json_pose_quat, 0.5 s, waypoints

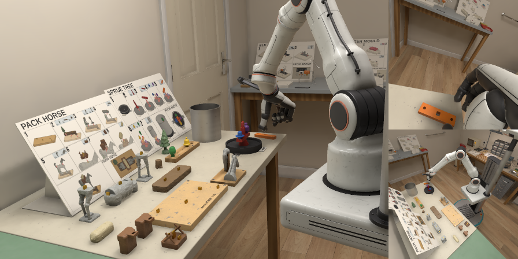R 560 -453 864, 21 -3 -98, -10 -99 1, 30, tips 22 29 163, 24 99 157, 9 62 105, -14 57 94, -31 55 84. Base. Camera -245 974 1341, 62 -73 -27, -77 -63 -8
{"arm": {"position": [0.560, -0.453, 0.864], "rotation": [0.010, 0.993, -0.051, 0.107], "gripper": 0.030, "thumb": [0.022, 0.029, 0.163], "index": [0.024, 0.099, 0.157], "middle": [0.009, 0.062, 0.105], "ring": [-0.014, 0.057, 0.094], "little": [-0.031, 0.055, 0.084]}, "base": [0.000, 0.000, 0.000]}

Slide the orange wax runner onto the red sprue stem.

{"arm": {"position": [0.560, -0.453, 0.846], "rotation": [0.003, 0.994, -0.025, 0.102], "gripper": 0.023, "thumb": [0.024, 0.035, 0.155], "index": [0.023, 0.096, 0.157], "little": [-0.030, 0.055, 0.084]}}
